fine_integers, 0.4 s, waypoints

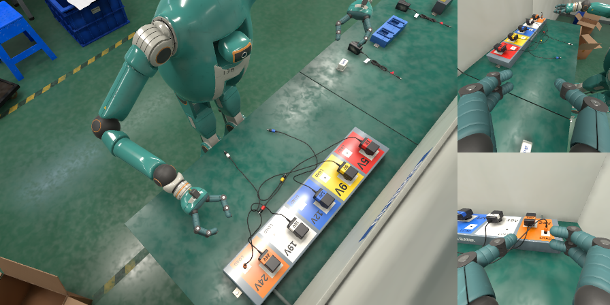R 525 -465 942, 97 9 -22, 11 -99 7, 48, tips 0 -34 134, 12 31 133, -12 31 133. L 400 359 1044, 30 -81 -50, -94 -35 0, 68, tips 0 43 145, 12 -42 146, -12 -42 146. Base. Camera 745 -630 1841, -37 34 -86, 72 69 -3
52451,-46480,94208,-24300,-2104,-19580,4815,0,-3405,13441,1151,3112,13258,-1152,3128,13276,40021,35947,104429,18983,-13212,10995,6753,0,4284,14477,1152,-4189,14631,-1151,-4169,14614,0,0,0

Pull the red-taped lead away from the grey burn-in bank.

52317,-40057,94248,-27857,-5286,-11653,3210,0,-2644,12982,1151,2096,13092,-1152,2021,13110,40056,35961,104412,18985,-13209,10997,6814,0,4237,14481,1152,-4164,14633,-1151,-4203,14616,1,-2,0
